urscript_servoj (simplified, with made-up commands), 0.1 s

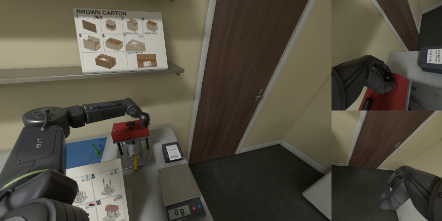R joints 128 68 -108 119 82 -74 52, 493 -269 434, 0 0 -100, 100 0 0, 17, tips 14 19 90, 14 60 91, 5 37 63, -9 34 55, -18 33 50. L joints 102 72 -114 88 79 -44 25, 565 449 251, -3 1 -100, -100 -6 3, 22, tips 14 -23 104, 20 -57 105, 5 -58 105, -9 -34 53, -18 -33 48. Torso joints 822. Base. Head 30 31. Camera 131 46 715, 74 43 -52, 50 -87 0
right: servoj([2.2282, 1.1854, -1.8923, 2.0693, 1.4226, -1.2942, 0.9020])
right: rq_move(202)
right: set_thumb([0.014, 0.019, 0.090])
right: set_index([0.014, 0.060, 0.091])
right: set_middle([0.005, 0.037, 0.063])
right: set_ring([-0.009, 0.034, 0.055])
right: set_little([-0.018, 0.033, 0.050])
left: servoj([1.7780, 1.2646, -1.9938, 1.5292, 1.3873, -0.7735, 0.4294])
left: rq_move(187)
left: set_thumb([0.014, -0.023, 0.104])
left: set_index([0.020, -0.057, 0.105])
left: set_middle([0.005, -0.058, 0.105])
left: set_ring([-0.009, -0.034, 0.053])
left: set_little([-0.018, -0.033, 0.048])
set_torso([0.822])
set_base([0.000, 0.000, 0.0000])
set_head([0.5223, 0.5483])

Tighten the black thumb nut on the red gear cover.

right: servoj([2.2289, 1.1838, -1.8919, 2.0699, 1.4226, -1.2954, 0.9037])
right: rq_move(203)
right: set_ring([-0.009, 0.034, 0.056])
right: set_little([-0.018, 0.033, 0.051])
left: servoj([1.6370, 1.2244, -1.8342, 1.2655, 2.0333, -0.8475, -0.6651])
left: rq_move(234)
left: set_thumb([0.014, -0.037, 0.100])
left: set_index([0.018, -0.046, 0.102])
left: set_middle([0.005, -0.048, 0.102])
left: set_ring([-0.009, -0.034, 0.052])
left: set_little([-0.017, -0.033, 0.046])
set_base([0.000, 0.000, 0.0003])
set_head([0.5200, 0.5488])
